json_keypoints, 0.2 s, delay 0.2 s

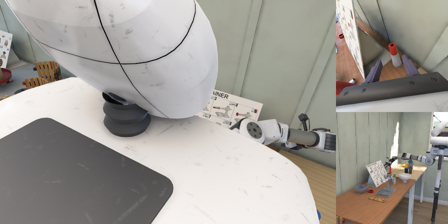R 954 -149 141, 46 71 -53, 84 -54 0, 56. Base. Camera -1 -153 814, 71 41 -57, 52 -85 4
{"arm": {"points": [898.9, -234.9, 205.0, 922.2, -128.9, 141.5, 985.8, -169.9, 141.4]}, "base": [0.0, 0.0, 0.000]}

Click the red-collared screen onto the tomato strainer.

{"arm": {"points": [918.9, -203.4, 173.9, 952.5, -94.9, 119.9, 1013.1, -140.3, 119.3]}}
